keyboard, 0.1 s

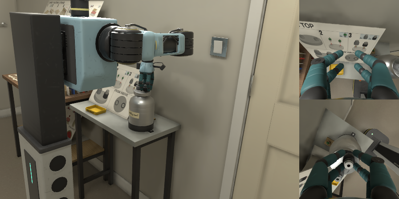R -1 361 1258, 0 100 0, -26 0 -97, 16, tips 19 -16 131, 19 16 131, -19 16 131, -19 -16 131. L -179 272 1462, 35 85 40, 74 0 -67, 26, tips 19 21 131, 19 -21 131, -19 -21 131, -19 21 131. Base. Camera 588, 1 32 95, 100 -4 0

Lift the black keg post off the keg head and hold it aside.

R> r1 e12 x1
